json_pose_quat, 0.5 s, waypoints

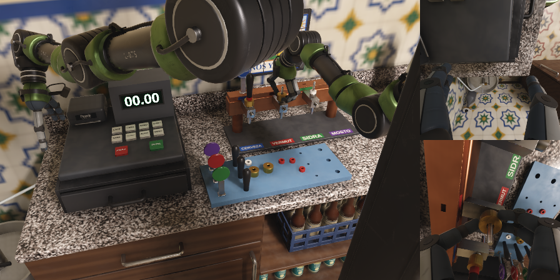R 682 -119 1077, 0 0 -100, -93 -36 0, 26, tips 0 -22 128, 12 20 130, -12 21 130. L 580 627 1149, 0 0 -100, -99 12 0, 126, tips 0 75 145, 12 -74 147, -12 -74 147. Base. Camera -289 327 1687, 79 -15 -60, -21 -98 -4
{"right": {"position": [0.682, -0.119, 1.077], "rotation": [0.002, -0.826, 0.564, 0.002], "gripper": 0.026, "thumb": [0.000, -0.022, 0.128], "index": [0.012, 0.020, 0.130], "middle": [-0.012, 0.021, 0.130]}, "left": {"position": [0.580, 0.627, 1.149], "rotation": [0.001, 0.663, -0.749, 0.000], "gripper": 0.126, "thumb": [0.000, 0.075, 0.145], "index": [0.012, -0.074, 0.147], "middle": [-0.012, -0.074, 0.147]}, "base": [0.000, 0.000, 0.000]}

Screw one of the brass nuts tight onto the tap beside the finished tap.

{"right": {"position": [0.682, -0.118, 1.077], "rotation": [0.001, -0.878, 0.478, 0.001], "gripper": 0.029, "thumb": [0.000, -0.025, 0.128], "index": [0.012, 0.022, 0.130], "middle": [-0.012, 0.023, 0.130]}}
